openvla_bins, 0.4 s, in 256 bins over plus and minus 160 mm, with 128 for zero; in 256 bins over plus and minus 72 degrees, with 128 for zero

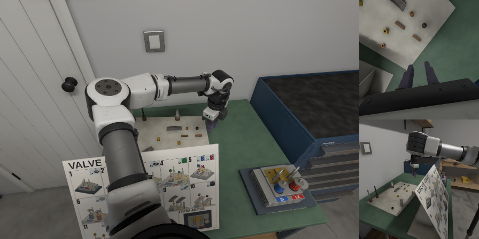R 137 33 735, 0 71 70, 63 -54 56, 29. Base. Camera 658, 0 -71 -70

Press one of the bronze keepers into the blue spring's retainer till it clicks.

75 105 174 128 114 114 66 128 128 128
